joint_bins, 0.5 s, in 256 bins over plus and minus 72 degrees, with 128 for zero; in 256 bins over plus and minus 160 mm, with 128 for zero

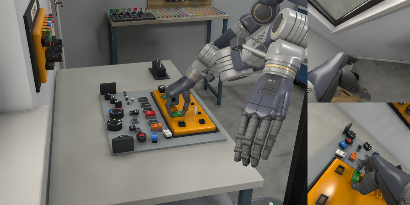R joints 35 44 -86 108 12 -88 61, 466 -67 54, 2 0 -100, 100 -1 2, 18, tips 17 23 124, 20 68 125, 6 45 63, -10 43 56, -22 42 51. L joints -1 82 58 91 -58 -93 -35, 470 506 283, 0 0 -100, -73 -68 0, 96, tips 15 12 123, 21 -106 124, 4 -106 125, -13 -107 122, -28 -104 102. Torso joints 609. Base. Camera 785 1051 673, -18 -88 -45, -98 21 -1

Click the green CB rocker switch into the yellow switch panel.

129 126 126 126 127 132 128 8 128 128 128 128 128 128 128 128 128 128 128 128 128 128 128 128 128 128 127 128 128 129 255 128 128 128 128 128 128 128 128 128 128 128 128 128 128 128 127 128 128 128
